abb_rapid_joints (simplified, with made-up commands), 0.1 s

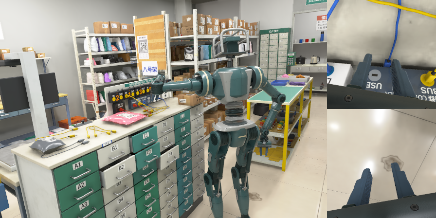R joints 2 56 -85 79 -164 25 -81, 93 -379 584, -1 -1 -100, 44 90 -1, 34. L joints 104 90 -97 116 72 -79 50, 433 463 1112, 42 18 -89, -39 92 1, 32. Torso joints 487. Base. Camera -1477 1000 1515, 92 -30 -24, -32 -95 -6
T_ROB_R: MoveAbsJ [2.3,56.2,-85.3,79.3,-163.8,24.5,-81.1], v10, fine, tool0;
T_ROB_R: g_MoveTo 33.6;
T_ROB_L: MoveAbsJ [104.2,90.0,-97.4,116.2,72.1,-78.6,50.2], v10, fine, tool0;
T_ROB_L: g_MoveTo 32.3;
Set_torso [487.2];
Set_base [0.0,0.0,0.0];

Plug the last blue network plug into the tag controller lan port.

T_ROB_L: MoveAbsJ [103.8,90.1,-97.7,115.8,71.6,-77.7,50.3], v20, fine, tool0;
Set_base [0.2,0.1,0.0];
